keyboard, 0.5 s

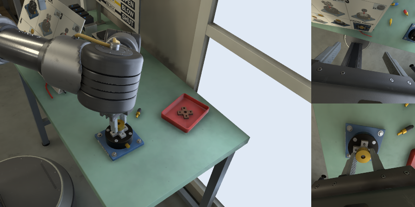R -71 666 586, 0 100 0, 53 0 85, 35. L -352 399 857, 0 100 0, 63 0 -78, 110. Camera 749, 5 70 72, 100 -7 0

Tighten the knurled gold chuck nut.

R> w1 e29 x9
